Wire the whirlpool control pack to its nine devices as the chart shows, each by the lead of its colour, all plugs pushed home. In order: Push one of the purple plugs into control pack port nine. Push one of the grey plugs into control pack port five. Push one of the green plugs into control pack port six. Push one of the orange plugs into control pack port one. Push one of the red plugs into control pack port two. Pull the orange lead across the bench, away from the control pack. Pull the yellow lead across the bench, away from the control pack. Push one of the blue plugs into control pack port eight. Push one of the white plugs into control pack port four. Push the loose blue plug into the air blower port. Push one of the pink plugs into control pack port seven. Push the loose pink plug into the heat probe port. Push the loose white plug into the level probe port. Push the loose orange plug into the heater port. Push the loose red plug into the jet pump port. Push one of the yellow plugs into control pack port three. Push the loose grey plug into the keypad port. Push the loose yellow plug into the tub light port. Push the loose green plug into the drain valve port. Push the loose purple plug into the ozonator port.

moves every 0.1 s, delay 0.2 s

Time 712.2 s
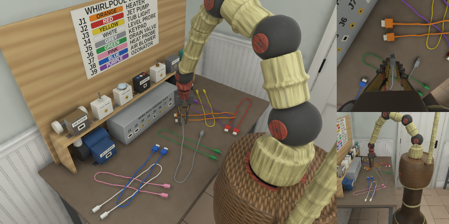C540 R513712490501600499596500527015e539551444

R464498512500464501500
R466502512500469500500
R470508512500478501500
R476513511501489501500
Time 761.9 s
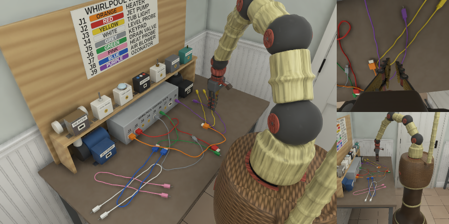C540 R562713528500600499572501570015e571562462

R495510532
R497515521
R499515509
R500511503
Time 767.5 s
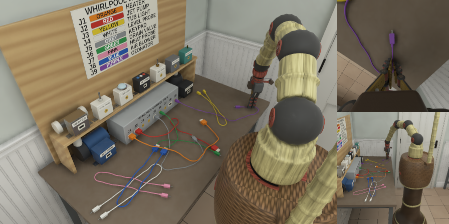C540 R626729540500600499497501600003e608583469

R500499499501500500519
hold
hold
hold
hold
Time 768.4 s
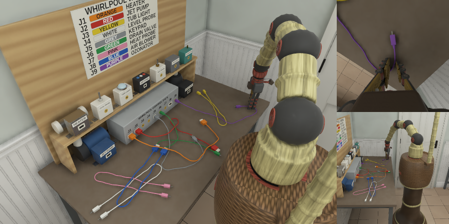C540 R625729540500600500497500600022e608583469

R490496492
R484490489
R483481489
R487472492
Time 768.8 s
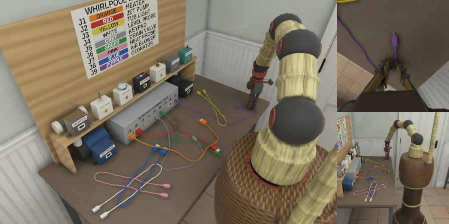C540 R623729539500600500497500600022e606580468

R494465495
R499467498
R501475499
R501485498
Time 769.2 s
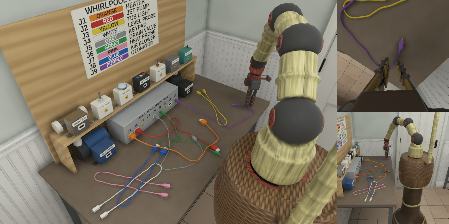C540 R618718536500600501497499600022e604569465

hold
hold
hold
hold
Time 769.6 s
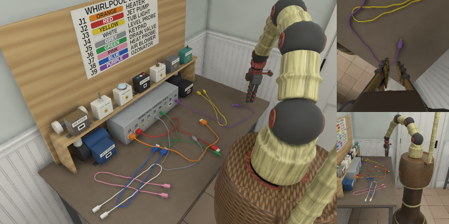C540 R618713536500600500497500600022e603567464

R494498495500501500514
R486498490500503500500
R474498482500507500500
R464498475500511500500
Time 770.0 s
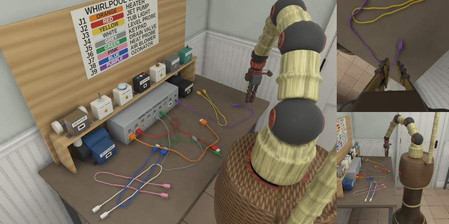C540 R615713534500600500500500600024e602566464

R454498470500515500500
R448498466500519500500
R446498465500522501500
R446498465500524501500
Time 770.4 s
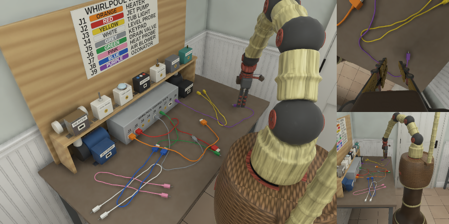C540 R598713524501600500519500598036e592559460

R447499466499525501500
R448499466499526501500
R448499466499527501500
R448498466499527501500
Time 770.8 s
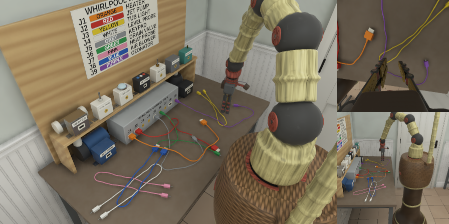C540 R575713511500600500552500585036e578553455

R448498466499528501500
R449498467500528500500
R449499467500528500500
R449498467500528501500
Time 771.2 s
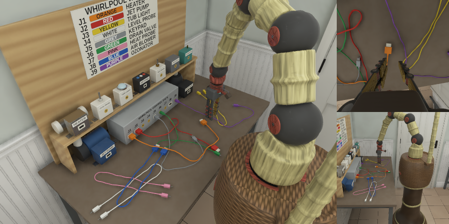C540 R554713497501600500581499559036e564550450

R449498467499529501500
R448498467499528501500
R448499467499527501500
R447499466500527501500
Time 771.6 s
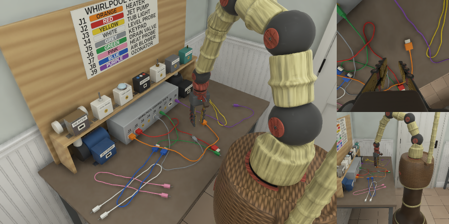C540 R530712483501600500598499518036e550548443

R447498465500526501500
R446498465500525501500
R446498465500523501500
R446498466499521501500
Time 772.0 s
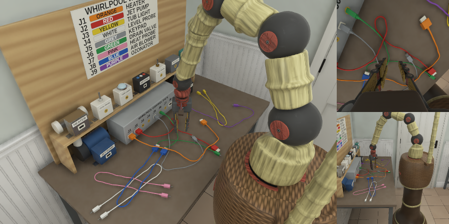C540 R510713471501600501599499485036e536548434

R449500468499518502500
R454502471499515502500
R464507476500510501500
R473511482500506501500
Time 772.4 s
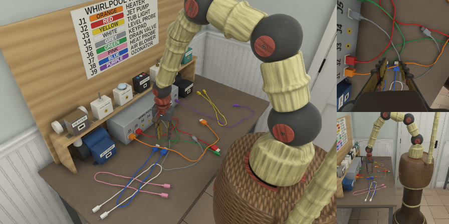C540 R489713458501600500592500460036e523549426

R485514490499503501500
R494512497
R500507500
hold
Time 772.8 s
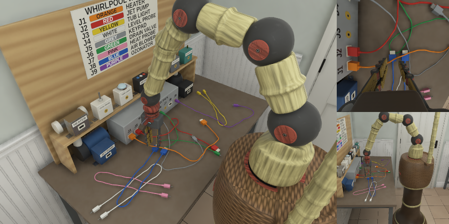C540 R482719453501600500589499454036e517554424

hold
hold
R497499493
R494501487501501500500
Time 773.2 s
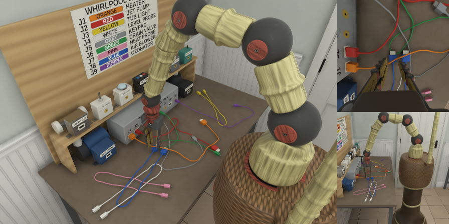C540 R482719454500600499589500454036e517555424

R491502480
R489504476
R490509478
R493515484500501500500
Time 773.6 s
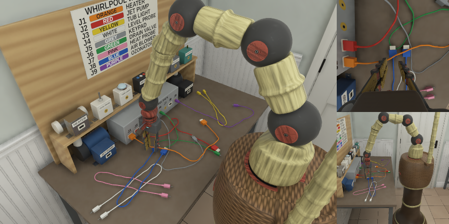C540 R477721446500600500589500454036e514556420

R499518496
R505516507
R510509518
R513501524
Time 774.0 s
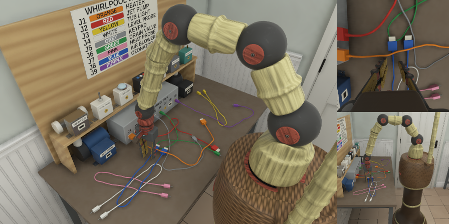C540 R477728444501600500588500453036e510561420

R515498526
R515498525
R514498525
R512499521
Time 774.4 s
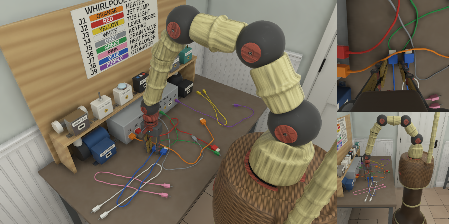C540 R482729454500600500588500453036e515562427

R504499505
R495498488
R491498481
R492498485
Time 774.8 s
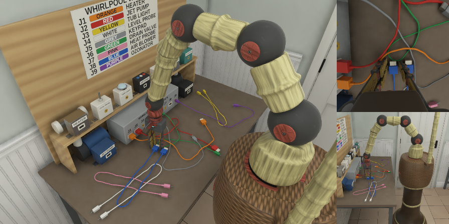C540 R483729457500600500588500453036e516563429

R497498492
hold
hold
hold
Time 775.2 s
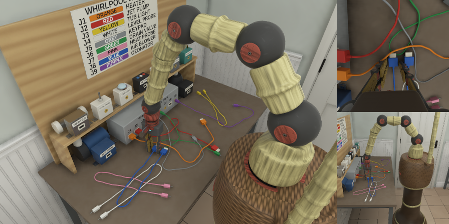C540 R482729454500600501588500453036e514562426

hold
hold
R501499499500500500464
hold
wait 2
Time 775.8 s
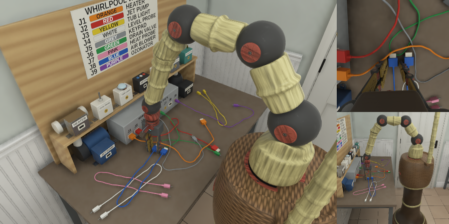C540 R482729454500600500588500453036e514563426

R500498499
hold
hold
hold
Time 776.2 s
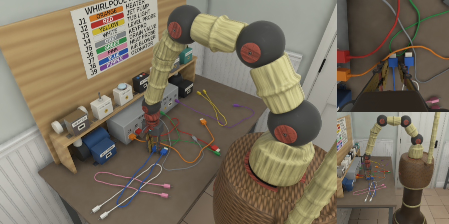C540 R482729454500600500588500453027e514563426

hold
hold
R501494500
R501487500
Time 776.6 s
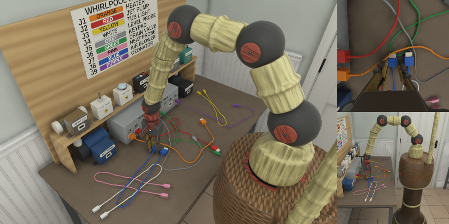C540 R482729454500600500588500453027e514563426

R502477501
R504469502500499500500
R508467510500495500500
R515472522500490500500
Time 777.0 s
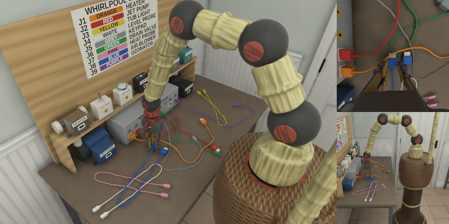C540 R482721455500600501588501453026e517556425

R521482533500484499500
R524490539500479499500
R521495533500480500500
R514497520500487500500
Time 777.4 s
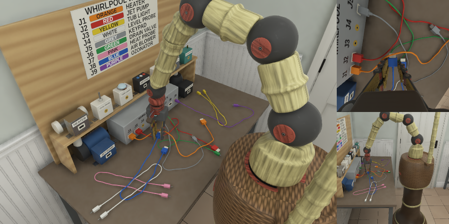C540 R490713466500600500596500473026e525551429

R507498507501494499500
hold
hold
hold
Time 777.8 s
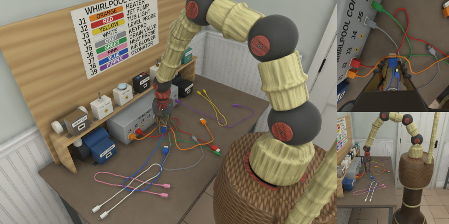C540 R493713472500600500599500485026e527551432

hold
hold
hold
R498497495499501501500
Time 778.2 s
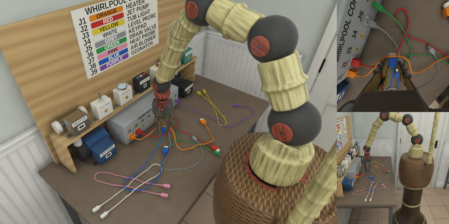C540 R493713472500600500599500485026e527551432

R495497490496502501500
R492496484492503501500
R489496480487504502500
R486495477483505504500
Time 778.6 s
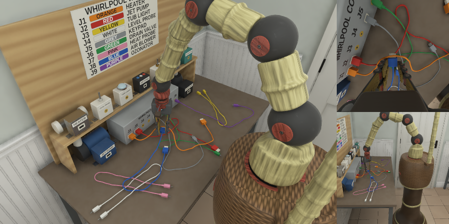C540 R491713468500600495598500482026e527552432

R485494475480506505500
R486494475481507506500
R487494478483506506500
R489495481486505505500
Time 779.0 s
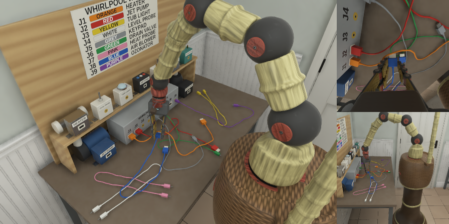C540 R485711459493596471597499475026e526555436

R490495483489504504500
R492496486492503503500
R495496490
R498497495498501501500
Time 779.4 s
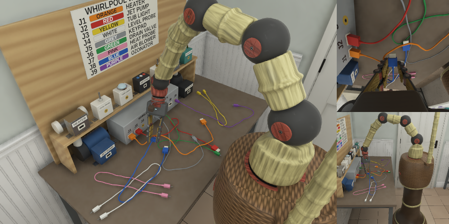C540 R481710453486589457595500469026e526558439

R499498497499500501500
hold
hold
R501498499
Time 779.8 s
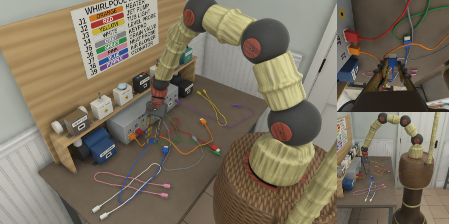C540 R480710452485588455595501469026e526559439

R501497498
R501493497501500500500
R500488497503500499500
R500486497509500497500
R500488496515500495500
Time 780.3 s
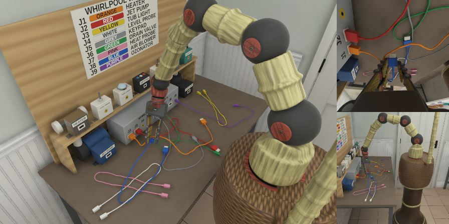C540 R481709451485589456595501468026e527556437

R500488497520500493500
R501486497522500492500
R501486499521500493500
R501488500518500494500
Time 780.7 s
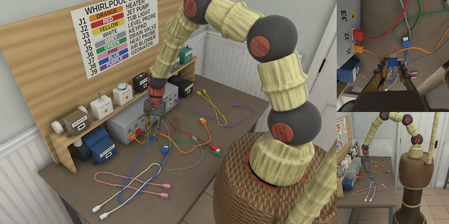C540 R480704451492597476595500468026e525545425

R503488505513499495500
R507488512508497497500
R513491524504491499500
R520496534501485500500
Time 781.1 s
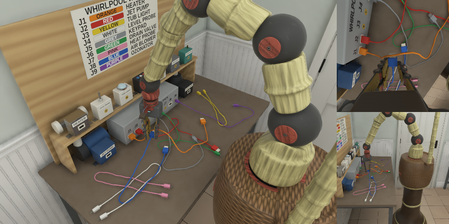C540 R481699453500600499595500470026e524539418

R522499539500480500500
R522501539500478500500
R518500534501481499500
R516500527501486499500
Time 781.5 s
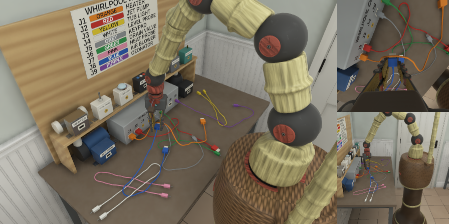C540 R489698468499600499600501496026e529540426

R510498519501491500500
R507499510501495500500
R504499505501498500500
R502498502501499500500
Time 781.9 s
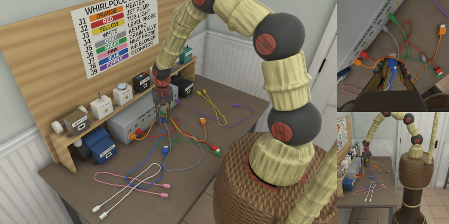C540 R494699476500600500599500511026e532542430

R501498500
hold
hold
hold
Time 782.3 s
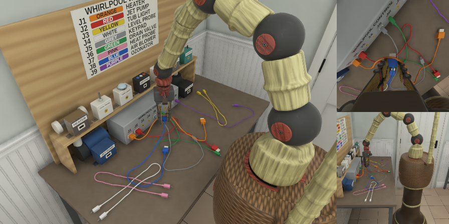C540 R494699477500600500599500512026e532542431

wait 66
R500499494498501500500
R499500488496501499500
R498502481492503499500
R497503475488505499500
R497504470483507499500
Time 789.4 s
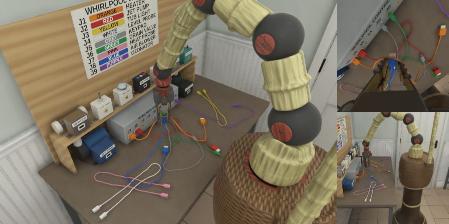C540 R494700472501600493600500508026e531543431

R497505468479508499500
R497505467477509500500
R496504466477509501500
R496504465479508502500
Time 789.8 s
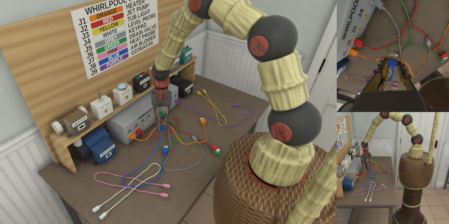C540 R492702461500595469600499499026e529549436

R496505463483507502500
R495506459490504501500
R495507455
R495507458
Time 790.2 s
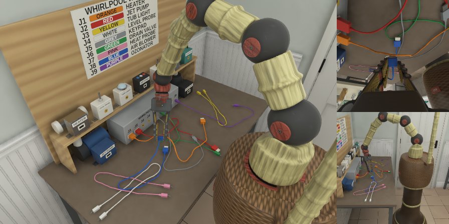C540 R489705445495585448599499490026e527555439

R497505466
R498503477
R499501486499501501500
R500500492
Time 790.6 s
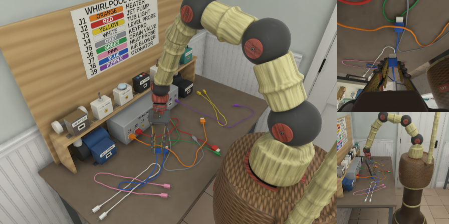C540 R488708432495585448599499490026e524554434

hold
hold
hold
R500494501501500500500
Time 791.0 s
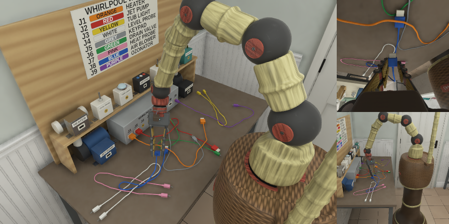C540 R488708431494585447599500489026e523555433

R500490504504500499500
R501488506510500499500
R502491506516500498500
R502491507521500498500
R501491509525500497500
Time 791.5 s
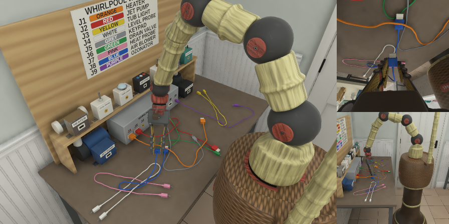C540 R488705434495591458599500489026e525548428

R502492511525500497500
R502493510522499497500
R502494511517499498500
R502493515512500499500
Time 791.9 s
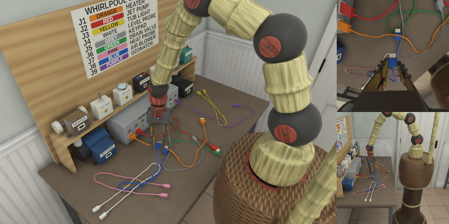C540 R488702438499599489599500489026e524538417

R505493527
R509493541502500500500
R513497555
R516500563501499500500
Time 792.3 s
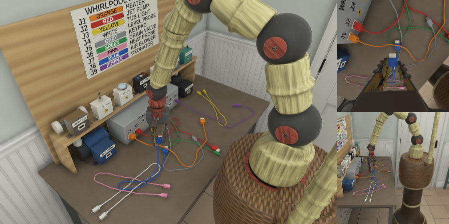C540 R490700448500600500599500489026e526537418

R518503565501494500500
R521504562501486500500
R523505557501478499500
R524506553501471500500
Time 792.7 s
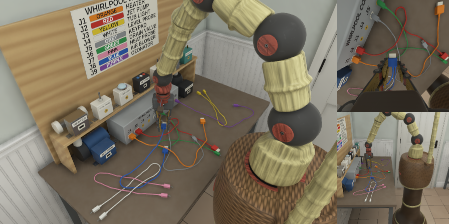C540 R496701471500600499600500495026e532542432

R526508548501467500500
R528509546502466500500
R528509545502466500500
R528509545501467500500
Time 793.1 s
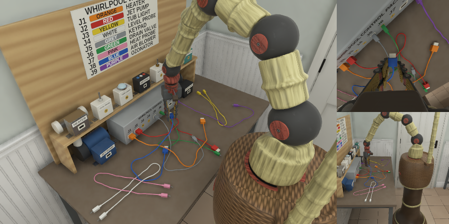C540 R508705495500600499591501541026e539549444

R524508544501472500500
R518507543501477500500
R507507539501485499500
R496508535501492499500
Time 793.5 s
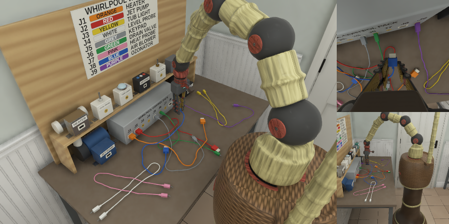C540 R518710514500600499568501574026e545558454

R488513527501497500500
R486518519
R489517510
R493511506
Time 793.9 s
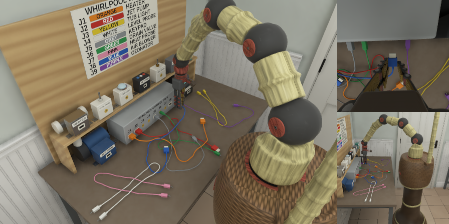C540 R515714525500600499562501579026e543569460

R495504503
R496500501501500500500
R497498501
R498498500
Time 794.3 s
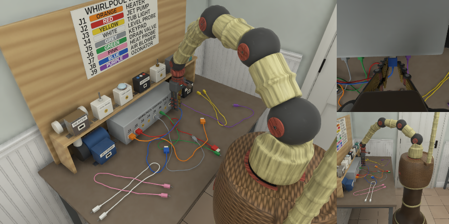C540 R512719529500600500562500578026e542573461

R499498500
hold
hold
hold
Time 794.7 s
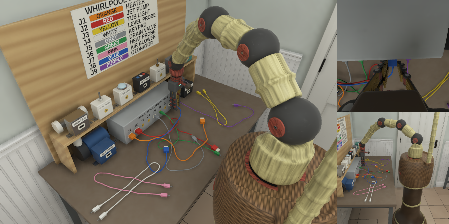C540 R511719529500600500562500578026e541574461

R500497499501499500500
R499496499
R498497500
R498498501
R498498502
